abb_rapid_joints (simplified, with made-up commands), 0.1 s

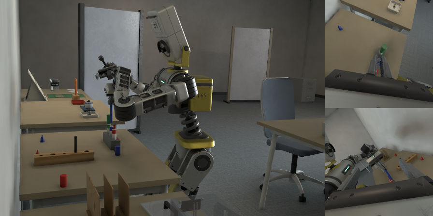R joints 18 61 9 105 -34 80 -37, 373 -251 363, 8 99 -7, 94 -9 -32, 110. L joints 72 21 -65 123 -113 76 26, 359 -81 237, 23 -62 -75, -94 -35 0, 11. Torso joints 402. Base. Camera 446 1745 547, -19 -97 -18, -98 18 4
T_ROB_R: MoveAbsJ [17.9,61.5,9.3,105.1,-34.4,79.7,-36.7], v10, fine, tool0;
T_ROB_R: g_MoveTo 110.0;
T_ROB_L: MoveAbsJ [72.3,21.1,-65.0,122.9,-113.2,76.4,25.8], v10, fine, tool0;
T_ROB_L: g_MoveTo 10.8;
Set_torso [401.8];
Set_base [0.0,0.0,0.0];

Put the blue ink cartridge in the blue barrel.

T_ROB_L: MoveAbsJ [71.5,16.0,-68.3,120.1,-118.0,75.5,28.0], v300, fine, tool0;
T_ROB_L: g_MoveTo 0.0;
Set_base [0.0,0.1,0.0];
